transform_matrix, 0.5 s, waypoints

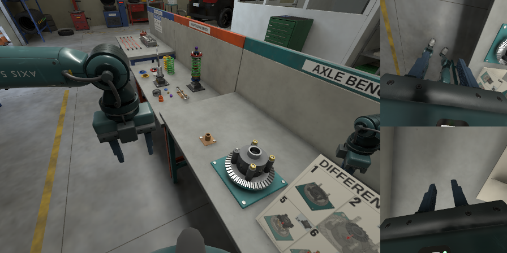R 460 -538 116, -8 -13 -99, -84 54 -1, 32. L 386 133 310, 0 0 -100, 36 -93 0, 58. Base. Camera 114 0 619, 77 0 -64, 0 -100 0
right matrix: -0.536 -0.841 -0.076 0.460 -0.830 0.541 -0.135 -0.538 0.154 -0.009 -0.988 0.116; gripper: 0.032
left matrix: 0.934 0.357 0.000 0.386 0.357 -0.934 0.002 0.133 0.001 -0.002 -1.000 0.310; gripper: 0.058
base: 0.000 0.000 0.000

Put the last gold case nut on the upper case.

right matrix: 0.307 -0.941 0.140 0.401 -0.872 -0.337 -0.355 -0.662 0.381 -0.013 -0.924 0.071
left matrix: 0.934 0.357 0.000 0.386 0.357 -0.934 0.003 0.133 0.001 -0.003 -1.000 0.310
